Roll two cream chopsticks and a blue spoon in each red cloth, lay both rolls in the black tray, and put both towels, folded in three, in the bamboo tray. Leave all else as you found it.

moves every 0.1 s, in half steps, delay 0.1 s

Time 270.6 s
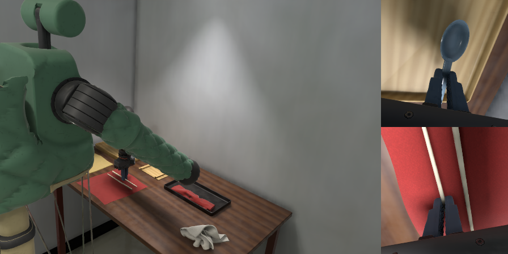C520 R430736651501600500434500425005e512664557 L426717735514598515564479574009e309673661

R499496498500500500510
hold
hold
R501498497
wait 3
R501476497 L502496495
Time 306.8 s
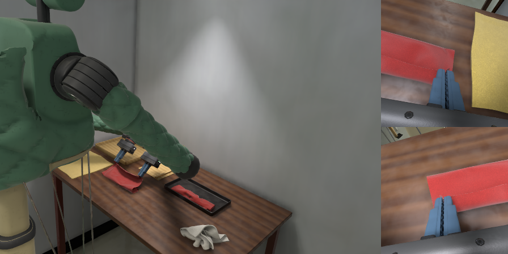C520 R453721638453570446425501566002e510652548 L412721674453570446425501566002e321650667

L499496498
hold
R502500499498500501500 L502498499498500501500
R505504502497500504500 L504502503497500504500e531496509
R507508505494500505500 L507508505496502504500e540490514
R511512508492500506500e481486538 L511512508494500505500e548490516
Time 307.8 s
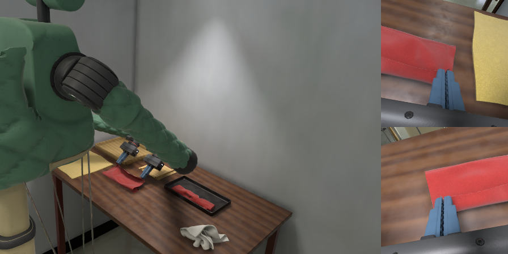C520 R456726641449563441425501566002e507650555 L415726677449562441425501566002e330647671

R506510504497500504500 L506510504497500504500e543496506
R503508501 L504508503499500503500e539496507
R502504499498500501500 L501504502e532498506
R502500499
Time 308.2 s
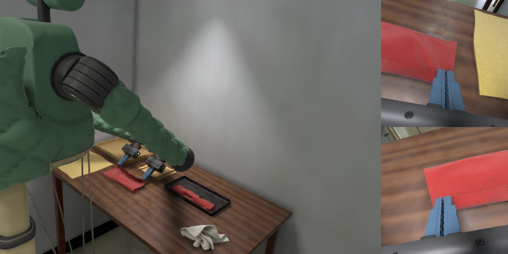C520 R457729643447559439425500566002e504650559 L416729678447559439425500566002e336645672

hold
hold
hold
hold
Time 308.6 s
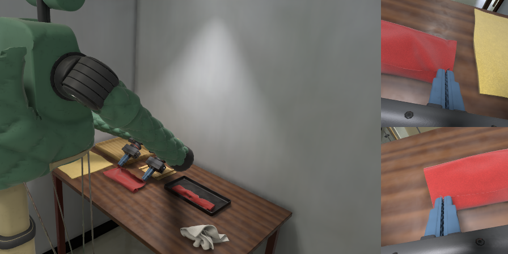C520 R457729643447559439425501566002e503650559 L417729679447559439425500566002e336645673

hold
hold
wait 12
R501496497500500500510 L502498499500500500510e524498504
R502498499500500500509 L502498499500500500509e526492507
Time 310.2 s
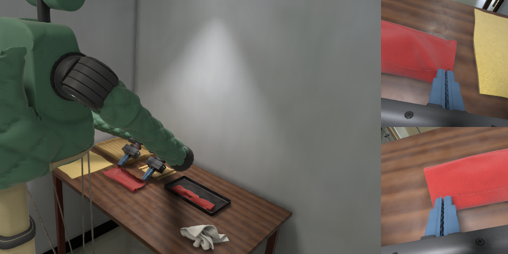C520 R457729643447559439425501566002e503650559 L416729679447559439425500566002e336645673

L503496501e527490509
R502498499500500500512 L503496501500500500504e527490509
R502496499 Le527490509
R502496499 L501498497
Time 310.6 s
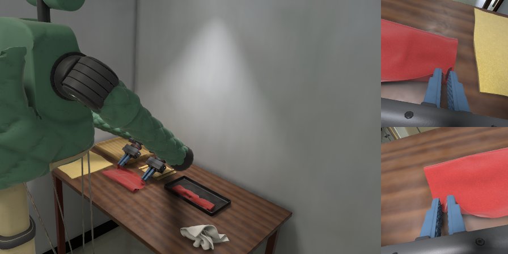C520 R458729643447559439425501566015e503649560 L417729679447559439425501566012e337642675

Le522496505
L501496497
hold
hold
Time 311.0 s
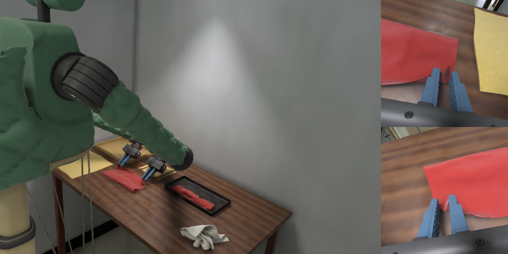C520 R458729644447558439425501566016e503649560 L417730680447559439425500566016e338640676

hold
hold
R508484507 L510484506e529488510
R515468517503500501504 L517468516502500499506e534468523
R511460513513494498500 L510458515513494498500e511454530
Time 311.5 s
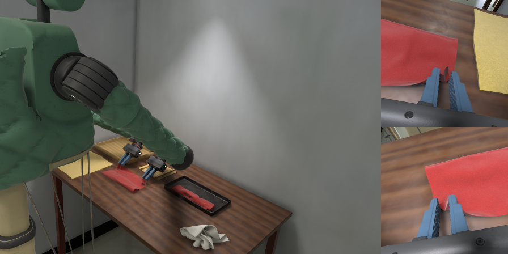C520 R459727645447559439425501566016e503649560 L419728681447559439425501566016e339639677

R503462501522490496505 L498458505521488497510e481450529
R496462497526488494500 L487460502524486495500e465458524
R494466496526486494504 L486462503526486494506
R492472497527486496500 L483468506526488494500
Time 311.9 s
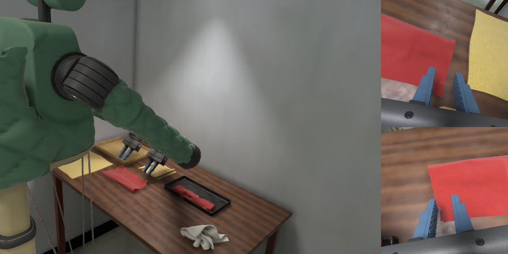C520 R460720646454570445419493559028e510645557 L418719683454570445420493559036e333628684

R493476499525486497504 L484472508526486494507
R495484498524486495500 L484480508525484497500
R491488500523484497504 L483484506523484497506
R490490498521480498500 L481484503521480497500
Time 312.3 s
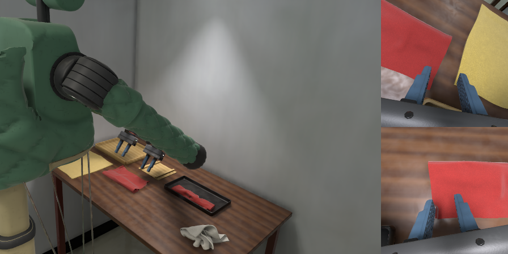C520 R458716646463581455413486547036e516643553 L414715685462581455414486548049e321622686

R486490498519478497504 L479486502519476497507
R498496496500500500500 L498496496500500500500
hold
hold
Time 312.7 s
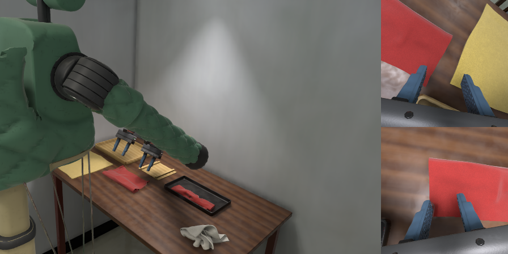C520 R457715646466584458410484541039e517642552 L413713685465584458411484542055e316620686

hold
hold
hold
Le513518494
Le509538482
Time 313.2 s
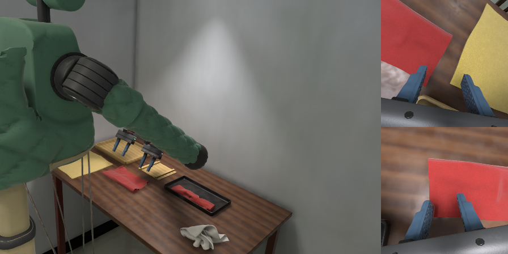C520 R457715647466584458410484541039e517642553 L413713685465584458411484542055e316620686

L500496500
hold
hold
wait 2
R492496497504494500500
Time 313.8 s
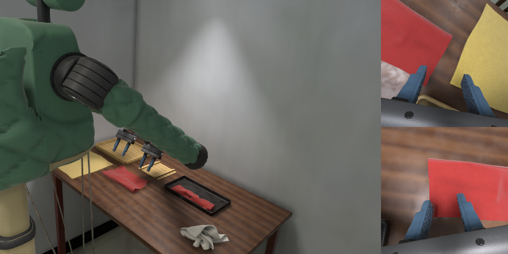C520 R457715647466584458410484541039e517642553 L413713685465584458411484542055e316620686

R486496498509488500505
R478496500513482498500
R473496500517478498500
R471496501517476498500
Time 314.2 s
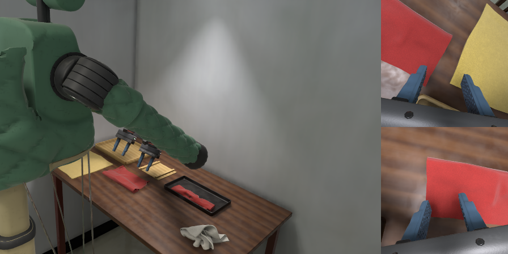C520 R454715647469586460407482532044e517642553 L413713685465584458411484542055e316621686

R473496500517476498506
R470494499518474500500
R474496497518474500500
R472496498517476498500
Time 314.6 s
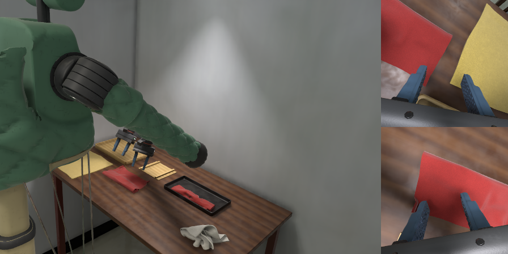C520 R448714647477592467403480512050e517641554 L413713685465584458411484542055e316620686

R473498500517476498505
R472498498520474499500
R474496497518476500503
R474496497517476498500e500492509
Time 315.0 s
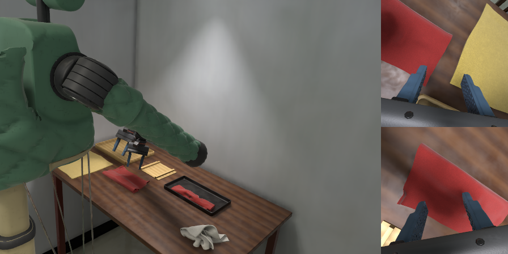C520 R442714648484596476402481490055e517641555 L413713685465584458411484542055e316621686

R474496497517476498503e499490512
R474496497517474498500
R476500496514474497500
R476504496510474497500
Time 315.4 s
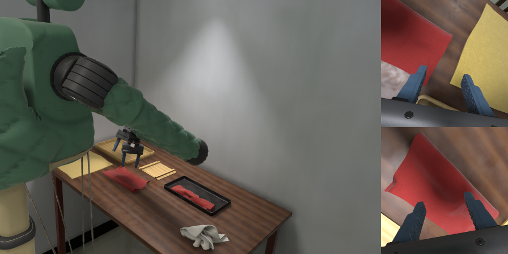C520 R436714648489598486406485470061e517639556 L413713685465584458411484542055e316620686

R476506496510472497505
R476510496509472496500
R475512495509472496500
R475516495509470496500
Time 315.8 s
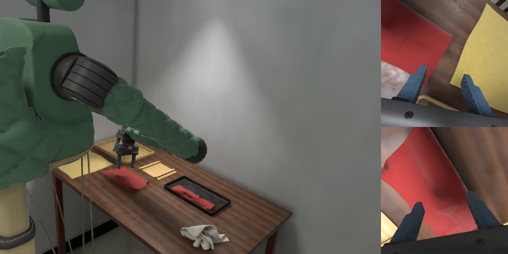C520 R431716647494599491414490450066e516638559 L413713685465584458411484542055e316620686

R479518495509472496505
R479518495507474496500
R481516494507476496500
R487510495506482499500
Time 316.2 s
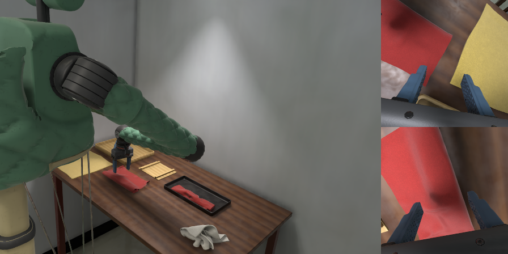C520 R426721647498600497427497432071e513638561 L413713685465584458411484542055e316620686

R491508495504488498500
R494504496502494499500
hold
hold
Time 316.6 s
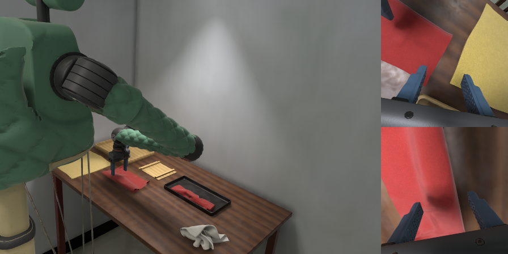C520 R423723646500600500434500425071e512638562 L413713685465584458411484542055e316620686

L503500496499504498500
L507504496498508496500
R501496497 L510506497496512496500
L514506497495516494500
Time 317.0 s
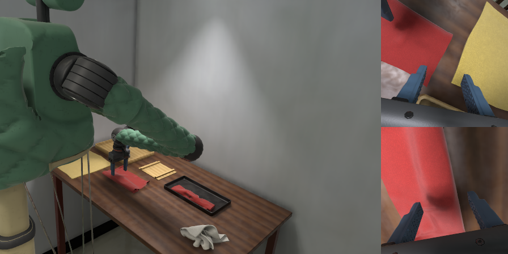C520 R423723647500600500434500425071e513638562 L414714685465584458412486545055e317621686

L517506498494518492500
L515506499494518492500
L513506498496516491500
L510506497496512493500
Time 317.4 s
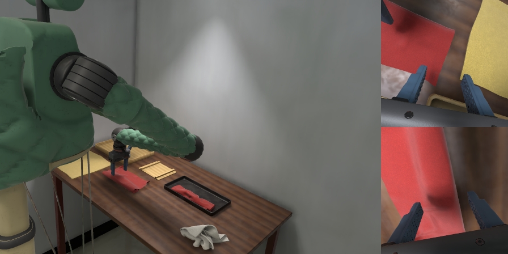C520 R423723646500600500434500425071e513638562 L417716685464584459418493557055e321623686

L508504498496510496500
L506502499498508496500
L504500498
hold
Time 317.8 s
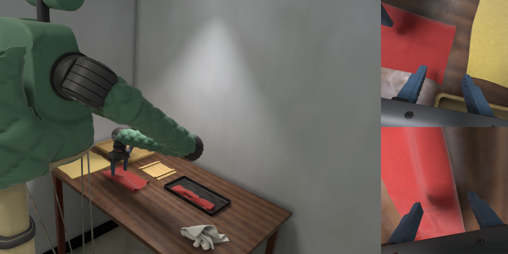C520 R423723646500600500434500425071e513638562 L419718686464584459423498563055e323624685

hold
hold
hold
R499504498e495498509
R499510498
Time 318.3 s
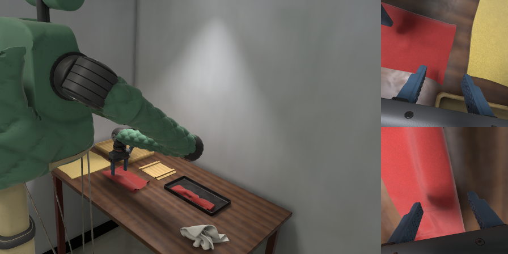C520 R423723646500600500434500425071e513638562 L419718685465584459423498563055e323624685

R498516496
R497520495
R498522496
R500522496
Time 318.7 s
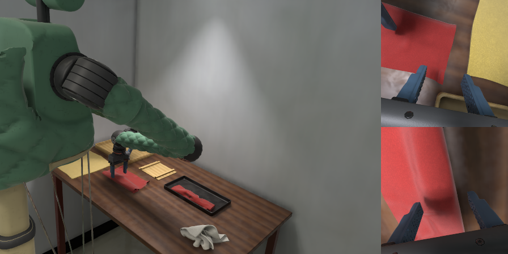C520 R423728646500600500434499425071e512639562 L419718686465584459423498563055e323624685

R498522496
R499522498
R499520498
R501516497
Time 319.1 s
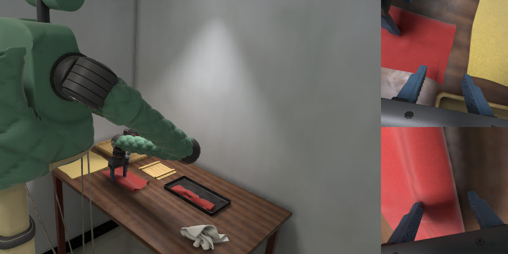C520 R423733646500600500434499425071e510642562 L419718685465584459423498563055e323624685

R499512498
R499508498
hold
hold
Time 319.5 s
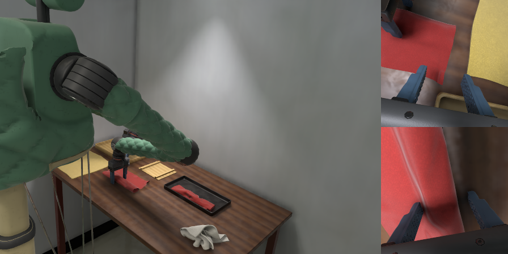C520 R423736646500600500434500425071e509643561 L419718686465584459423498563055e323624685

R501498497
hold
hold
hold
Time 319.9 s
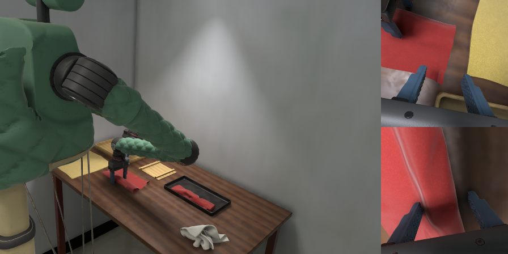C520 R423736646500600500434500425071e509643561 L419718686465584459423498563055e323624685

hold
R501498497502500499497
R502498499
R502498499500500500500
R502498499500500500497
R503498501
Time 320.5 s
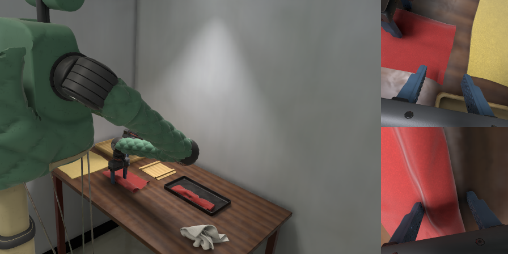C520 R423736647500600500434500425068e509643561 L419718685465584459423498563055e323624685

R503498501500500500497
hold
R501496497500500500497
hold
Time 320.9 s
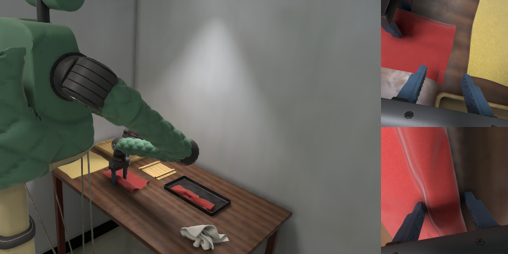C520 R424736647500600500434500425062e509643561 L419718686465584459423498563055e323624685

R499498498500500500497
R499498498
R500496496500500500497
R500496496
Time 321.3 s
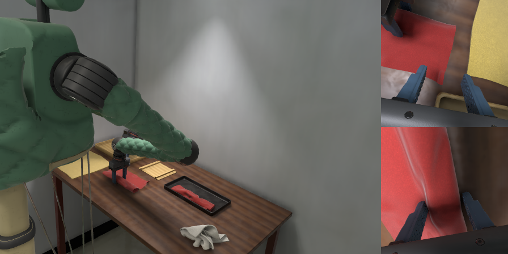C520 R424736647500600500434500425056e509643561 L419718685465584459423498563055e323624685

R499498498500500500497
hold
R501498497500500500497
hold
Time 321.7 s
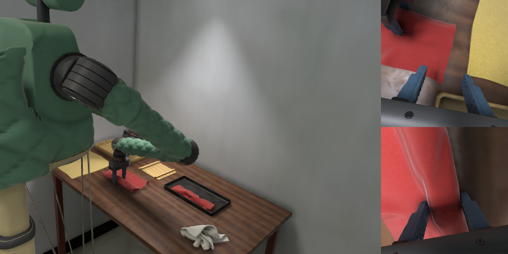C520 R424736647500600500434500425050e508643562 L419718685465584459423498563055e323624685

R501496497501500502497
hold
R498498496500500500497
hold
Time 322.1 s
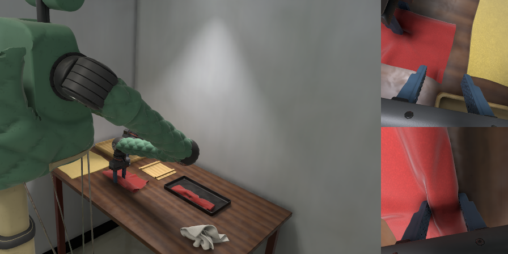C520 R424736647499600500434500425045e509643561 L419718686465584459423498563055e323624685

R499498498500500500497
hold
R501498497500500500497
hold
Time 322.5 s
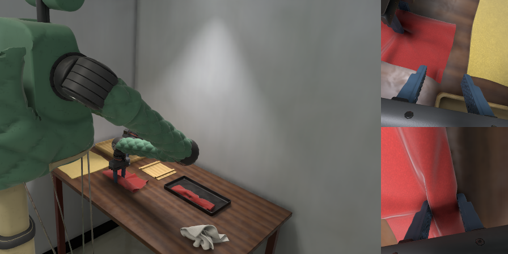C520 R424736647500600500434500425040e509643561 L419718686465584459423498563055e323624685

R501498497500500500497
hold
hold
R501484497
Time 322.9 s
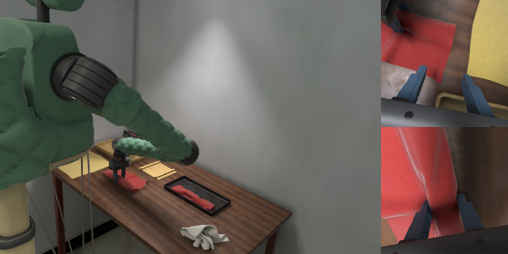C520 R424736647500600500434500425039e509643561 L419718686465584459423498563055e323624685

R502470499
R503456501502500499497e509478513
R504446500
R508440498500500500500
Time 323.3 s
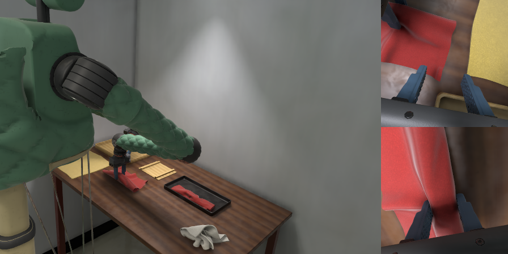C520 R424729647500600501434500425038e511641562 L419718686465584459423498563055e323624685

R511438499
R514440497
R517444494
R521454494
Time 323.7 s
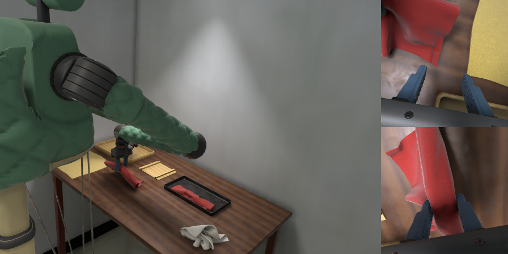C520 R427717647500600500434500425038e516636562 L419718685465584459423498563055e323624685

R527468491
R534476488
R539478485e527480487
R547478481e531478482
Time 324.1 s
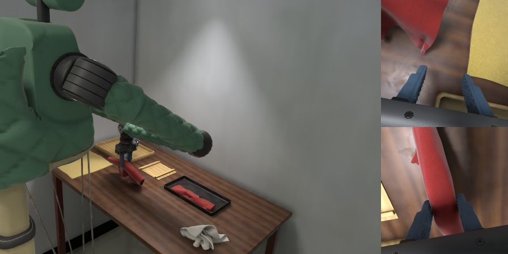C520 R433710646500600500434500425037e521632559 L419718686465584459423498563055e323624685

R552480479e532482475
R556484474e533484468
R558486473e533484468
R558490473e532484466
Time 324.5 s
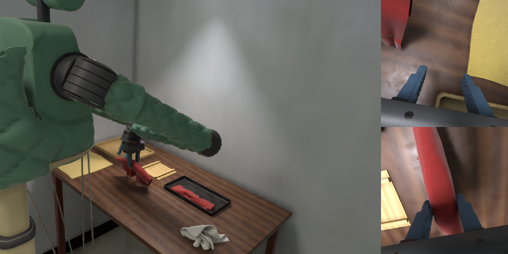C520 R445707641500600500434500425037e529627553 L419718686465584459423498563055e323624685

R556492474
R553494476
R553496476
R550496475
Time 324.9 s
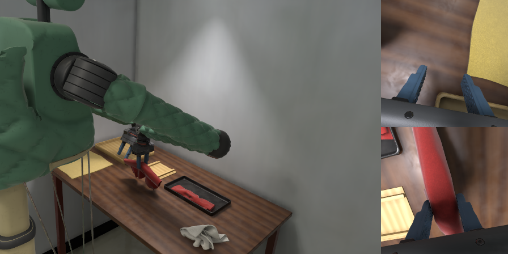C520 R457706636500600500434500425037e537624544 L419718685465584459423498563055e323624685

R548498476
R548498476
R549498473
R549498473e522484471
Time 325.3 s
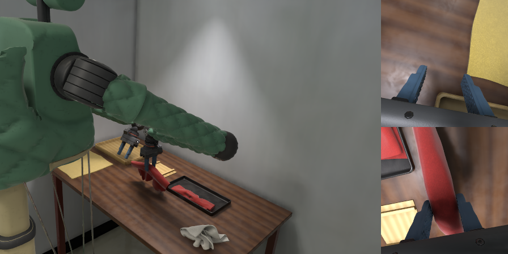C520 R468706631500600500434500425037e543621535 L419718685465584459423498563055e323624685

R549498473
R550496475
R550496475
R552496474
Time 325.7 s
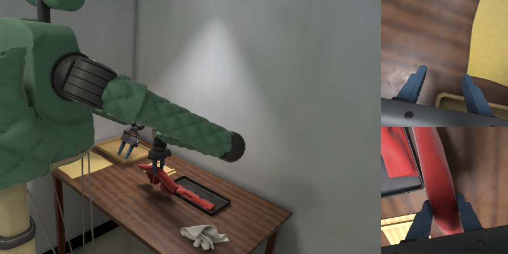C520 R479706626500600500434500425037e548618526 L419718685465584459423498563055e322624685

R550496475
R550498475
R550498475
R551498477
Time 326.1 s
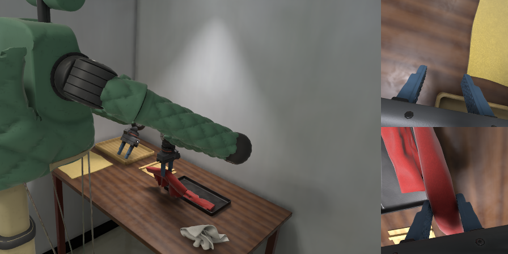C520 R490706621500600500434500425037e552615517 L419718685465584459423498563055e322624685

R551498477e513484476
R549498478
R552498479
R551502481
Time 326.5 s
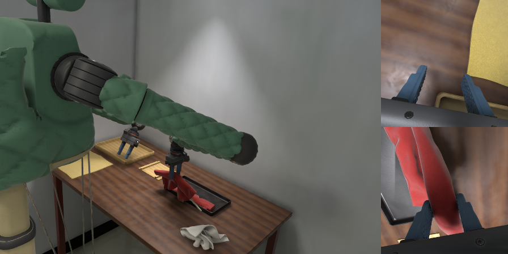C520 R502706616500600500434500425037e555611510 L419718685465584459423498563055e322624685

R551502481
R547504483
R542504486
R532502489
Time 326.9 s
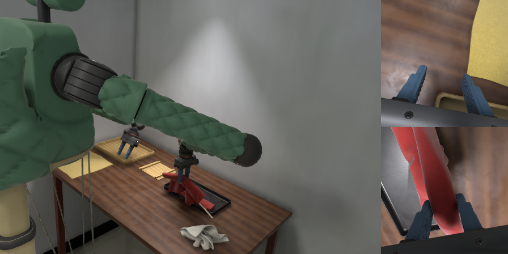C520 R512707613500600500434500425037e557609503 L419718685465584459423498563055e322624685

R522500491
R513498494
hold
hold
